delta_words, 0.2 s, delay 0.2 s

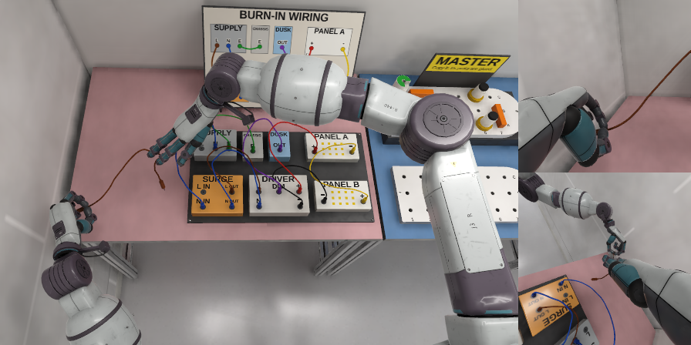R -94 942 526, 7 97 22, -87 16 -47, 35, tips 72 128 91, 38 177 120, 6 190 125. L -414 1093 373, 11 81 58, 64 39 -66, 0, tips 25 -49 134, 29 -67 137, 9 -56 78. Base. Camera 1201, 7 91 41, 100 -7 0

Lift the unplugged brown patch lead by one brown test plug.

R right 12 down 8 near 40 tipnear 14 cw 9 tipleft 1 open 1t500500500i500500500m500500501 L right 1 up 3 near 9 tipaway 3 cw 2 tipleft 1 open 1t502485492i501515490m500500500 B500500500
